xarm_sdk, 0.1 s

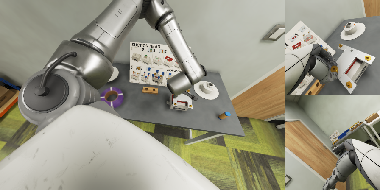R 378 -478 326, 94 30 -17, 31 -95 6, 104, tips 9 -10 133, 25 112 135, 7 113 135, -11 113 131. L 500 83 118, 0 0 -100, -99 -15 0, 16, tips 16 -33 134, 27 -65 136, 6 -65 134, -11 -47 60. Base. Head 38 57. Camera 109 42 621, 43 34 -83, 62 -79 0
right.set_servo_cartesian([377.7, -478.2, 326.1, 159.4, -79.4, 38.6])
right.set_gripper_position(850)
right.move_thumb(8.8, -10.0, 133.1)
right.move_index(24.9, 112.2, 134.9)
right.move_middle(6.5, 112.7, 135.3)
right.move_ring(-11.4, 113.1, 131.3)
left.set_servo_cartesian([500.1, 82.5, 118.2, 179.9, 0.1, -81.6])
left.set_gripper_position(131)
left.move_thumb(15.7, -33.0, 133.7)
left.move_index(26.6, -65.3, 135.7)
left.move_middle(6.4, -65.1, 134.3)
left.move_ring(-10.6, -47.1, 60.1)
base.move(0.0, 0.0, 0.0)
head.move(38.1, 56.5)

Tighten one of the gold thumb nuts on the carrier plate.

right.set_servo_cartesian([378.2, -478.5, 325.9, 159.1, -79.4, 38.8])
left.set_servo_cartesian([500.8, 82.5, 118.7, 180.0, -0.1, -106.6])
left.set_gripper_position(7)
left.move_thumb(16.7, -52.4, 127.1)
left.move_index(24.2, -55.5, 132.2)
left.move_middle(6.3, -58.6, 131.5)
left.move_ring(-10.6, -46.4, 60.4)
base.move(0.2, -0.2, 0.0)
head.move(37.9, 56.5)
